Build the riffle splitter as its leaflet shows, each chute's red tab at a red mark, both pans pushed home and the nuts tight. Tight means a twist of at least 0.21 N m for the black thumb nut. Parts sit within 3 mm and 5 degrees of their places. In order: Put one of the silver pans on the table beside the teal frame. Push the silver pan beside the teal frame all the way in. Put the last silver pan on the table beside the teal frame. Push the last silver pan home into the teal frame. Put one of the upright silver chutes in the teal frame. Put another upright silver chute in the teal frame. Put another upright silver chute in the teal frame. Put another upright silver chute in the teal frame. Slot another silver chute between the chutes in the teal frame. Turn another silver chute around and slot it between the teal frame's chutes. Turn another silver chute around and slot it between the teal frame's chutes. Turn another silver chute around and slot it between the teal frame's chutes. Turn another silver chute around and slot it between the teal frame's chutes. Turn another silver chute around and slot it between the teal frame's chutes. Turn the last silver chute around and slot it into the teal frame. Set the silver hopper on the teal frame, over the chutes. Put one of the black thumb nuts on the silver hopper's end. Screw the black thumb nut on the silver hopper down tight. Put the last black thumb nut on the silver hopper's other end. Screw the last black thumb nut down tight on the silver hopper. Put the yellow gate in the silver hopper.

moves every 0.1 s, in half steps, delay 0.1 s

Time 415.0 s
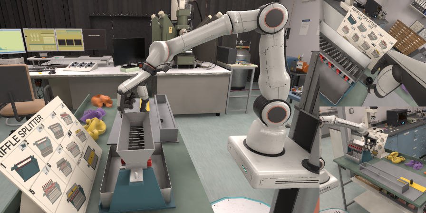C520 R478586449502600493403500475025t515533676i522595678m509562605r486557594l470555584e604491454

R511498469t509507500
R541498493t506508499
R559498514t502504499
R535498525t498500500
R501500528t497498500
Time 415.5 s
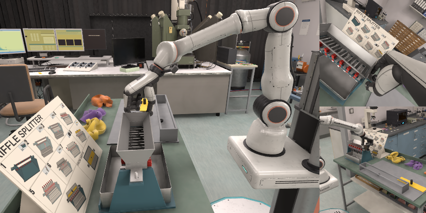C520 R486586446501600493403500475020t524539676i521598678m509562605r486557594l470555584e612489452

R488502529
R493500533i499497500
R500498536
R496498531i500493499
R464498507i500493498
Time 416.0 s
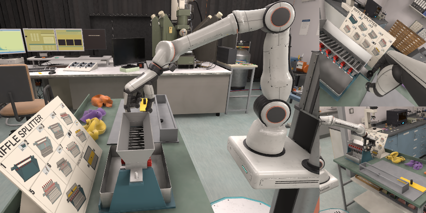C520 R484586453502600492403500475022t522537676i521600679m509562605r486557594l470555584e610490453

R444500487i500494499
R468500476i499500500
R503498475i500502500
R515496471i500502500
R511498469
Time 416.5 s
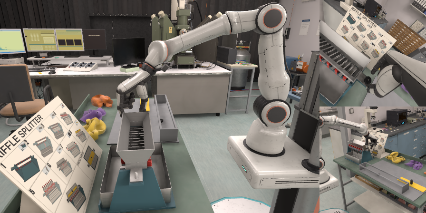C520 R477586450503600493403501475024t518534677i521595678m509562605r486557594l470555584e603491454

R503498465t505505500
R503500475t507508499
R514500510t504508499
R522498534t502507499
R517496527t499503500
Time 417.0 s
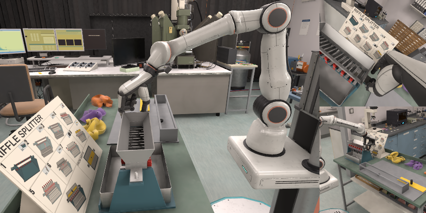C520 R480586447502600493403500475019t524539676i521595678m509562605r486557594l470555584e606490453

Rt498499500
Rt498497500
R501500502t498497500
hold
R503498505
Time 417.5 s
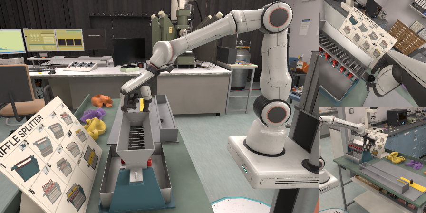C520 R481586449502600493403500475020t522538676i521595678m509562605r486557594l470555584e608490453

R505498508t500503500i500497500
Rt500504500i500496500
Rt500504500
Rt500503500i500496500
Rt500503500i500501500
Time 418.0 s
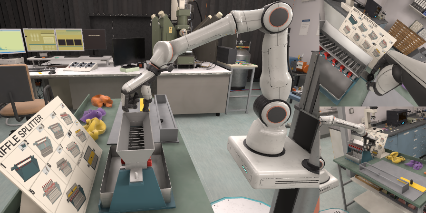C520 R481586450502600492403500475014t522542676i522593678m509562605r486557594l470555584e608490453

Rt500503500
Rt500503500
Rt499503500
Rt499503500
Rt499500500
Rt501506498i501493498m500500499r500500499l500500499
Rt501514496i502485496m500499495r500500496l501500496
R503498501500504500500t501511497i501489497r500500496l501501496
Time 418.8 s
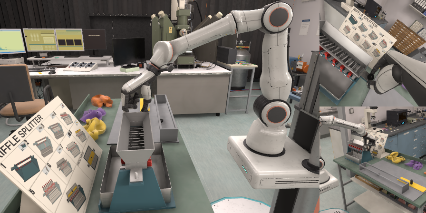C520 R481586450502600493403500475010t522546676i522593678m509562605r486557594l470555584e608490453

R503498501500512500500i501489497m500500495r500500496l501501496
R502498499500520500500t501511497m500500495r500500496l501501496
R503498501500524500500t502514495i502486496r500500496
R503498501500524500500t503518494i503483495m500500496r500501496l500501497
R501496502501524502500t504519494i503481495m500500496r500501496l500501497
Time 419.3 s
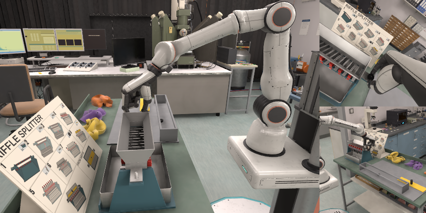C520 R481586450502600492401501488007t520548676i522591677m510562597r486557586l470557578e610490453

R501496502501524502500t504519494i502481494m500500496r499501496l500501497
R503496501500522500500t505520493i502481494m500500496r499501497l500501497
R501498502500524500500m500501497r499502498
R501498502502524499500t506516496i502486496m500501497r500502498l500501498
R501496502502524499500t506510498i501492498m500502498r500502498
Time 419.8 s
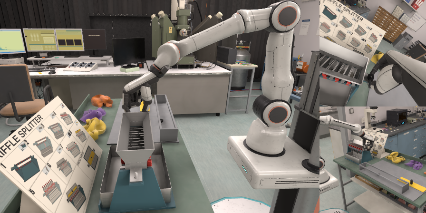C520 R481586450499600491401500511006t519548675i523589677m510562591r486559581l469559573e613489452

R501496502501524502500i500492498r500502498
R503498501501524502500t506511497
R503498501500524500500t507515496i501489497
R503498501502522499500t507518495i502486496
R502498499502524499500t507515496i501489497
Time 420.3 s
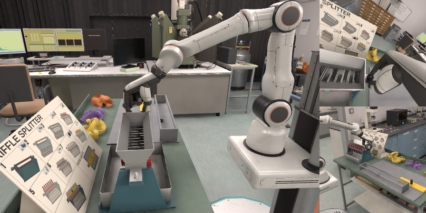C520 R482586450497600492406500533008t519548676i522589677m510564589r486561579l469559572e614489451

R502498499500524500500t507517495i501486496
R503498501500524500500t508520494i502483495
R503498501499524498500t508523492i502481494
R501498502499524498500t509525491i503478492
R500498500502522499500
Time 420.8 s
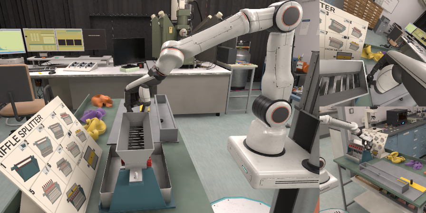C520 R482586450496600493415500553007t519548676i522589677m510564589r486561579l469559572e613489450

Rt509526491
Rt510526491
R501498502500502500500
hold
hold
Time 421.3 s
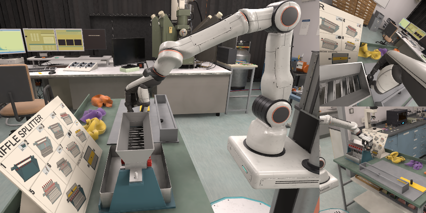C520 R482586450495600494420500561007t518548676i522589677m510564589r486561579l469559572e612489450

Rt508517495i502486496
Rt502504499i501497499
Rt500499500i500501500
Rt500499500i499501500
Rt500499500i499502500
Rt501498500i500502500
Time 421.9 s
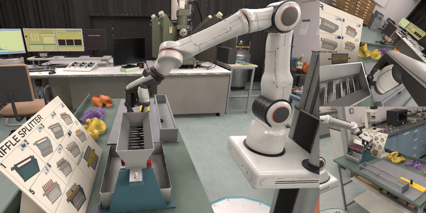C520 R482586450495600494421500561010t517546676i522590677m510564589r486561579l469559572e612489450

Rt501498500i500503500
Ri500501500
Rt501495500m500499505r500498503l501498503
Rt502495500m500498510r500498505l500498504
R503500501500498500500i499501501m499497511r500500507l501497508
R503498501500492500500t502499501m499500506r500500506l500499506
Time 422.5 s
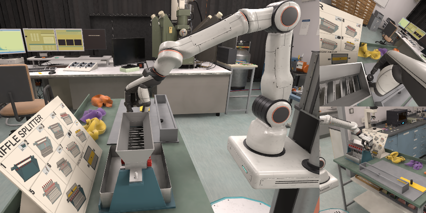C520 R482586450495600494421500561017t519539676i522593677m510562596r486559583l469557575e612490450

R501498502500486500500m499502505r500499504
R501498502500478500500t501500500m500500503r500500503l501500502
R501498502500470500500m500500503r500500503l501500502
R501498502498466501500m500500503r500500503l501500502
R501498502498464501500l500500503
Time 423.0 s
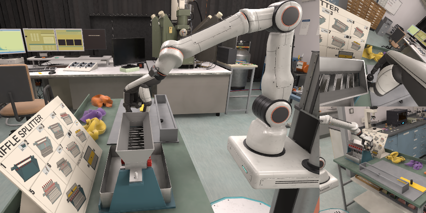C520 R482586450497600493410500544018t521539676i521595678m509561603r486559590l470556582e613489451

R501498502498464501500r500499502
R501498502498462501500l500499502
R501498502498462501500r500499502
R499498503500464500500l501500500
R498498501500464500500
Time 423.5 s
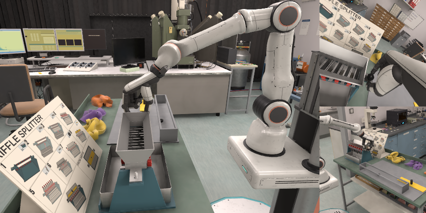C520 R482586450500600493400500510018t521539676i521595678m509562605r486558593l469555585e614489452

R500498500497464499500
R503498501497466499500m499500501
R501498502498472501500i501500500
R500498500498480501500
R500498500497488499500
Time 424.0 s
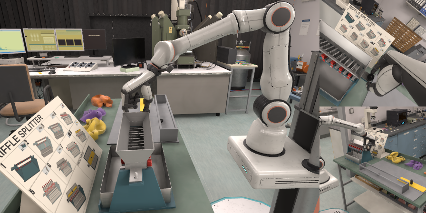C520 R481586450502600493402501479018t521539676i522595678m508562605r486557594l470556585e609490453

hold
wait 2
R503500501500500500500
hold
R502500499
R501500497i500499500
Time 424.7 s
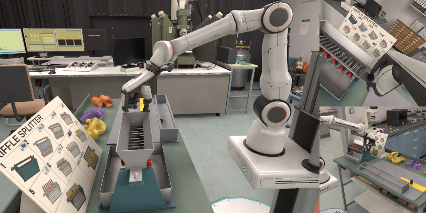C520 R481586450503600493403501476018t521539676i523595678m508562606r486557594l470556585e608490453

R501500497t500504500i500495500
hold
Rt500504500i500495500
Rt500504500i500494500m499500500
Ri500499499
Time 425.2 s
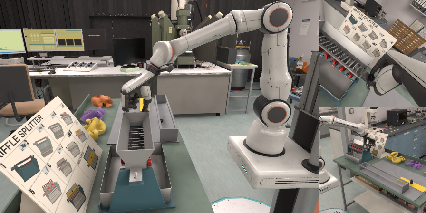C520 R481586449503600493403501476011t521543676i523590679m508562606r486557594l470556585e608490453

Rt500503500i500500499
Rt500501500i500495499
Rt501511497i502484496m500500497r500500498l500500498
Rt502521493i503474492m501499495r500500496l500500496
Rt503526491i505469489m501500495r500500496l501500496
R503498501500506500500i504470489m501500495r500500496l501501496
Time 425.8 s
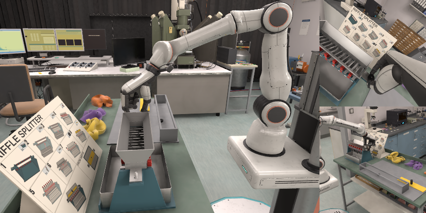C520 R481586449503600493403501476007t521547676i523588678m508562603r486557592l470556582e608490453

R504498500500516500500m501500496r499500496l501501496
R503498498500522500500t502526491m501500496r499500496
R504498500500524500500t504526491i502471489m500500496r500501496l500501497
R503498501500524500500m500500496r500501496l500501497
R504498502500524500500t507526491m500500496r500501496l500501497
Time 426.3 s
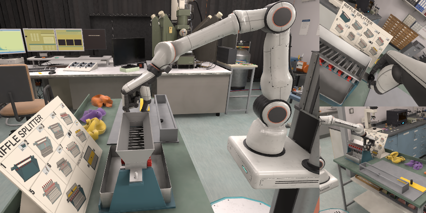C520 R481586449502600492400501490006t518547676i524587679m509562595r486557585l470557577e610490452

R504498502501524502500t509526491m500501496l500501497
R502498503501524502500r500502498l500501498
R503498505502524499500m500502498
R503498505502524499500
R505498504502522499500t511526491m500501499r499502499
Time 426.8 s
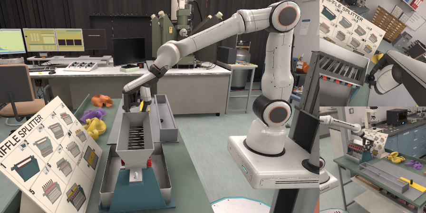C520 R481586449499600491401500512007t516547676i523587678m509563590r486560580l469559573e613489452

R505498504500516500500
R503498505500510500500
R503498505502508499500t513526491i504472489
R505498504502510499500
R505498504502510499500
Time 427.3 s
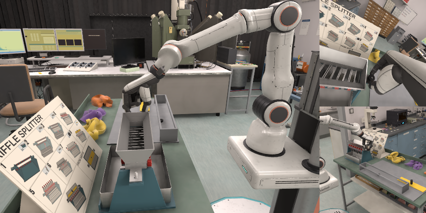C520 R481586449498600492403501524007t516547676i524587678m509564589r486561580l469559572e614489451

R505498504500510500500
R505498504500510500500
R505498504502510499500t514526491i502472489
R504498502502510499500
R505498504500510500500
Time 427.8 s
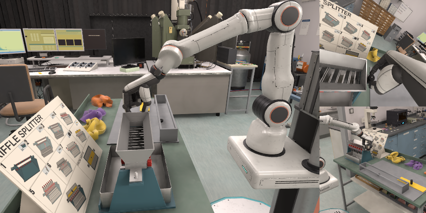C520 R481586449498600492405500531007t516547676i525587678m509564589r486561580l469559572e614489451

R505498504500512500500t516527491
R503498501500498500500
hold
hold
hold
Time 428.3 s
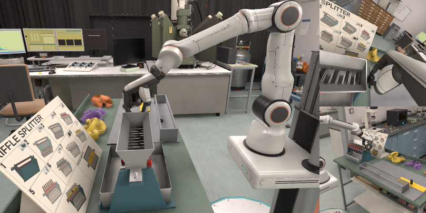C520 R481586449497600492405500532008t518547676i523587678m509564589r486561580l469559572e614489451

hold
Rt511519494i502481494
Rt503506499i500494499
Rt500499500i500501500
Rt500499500
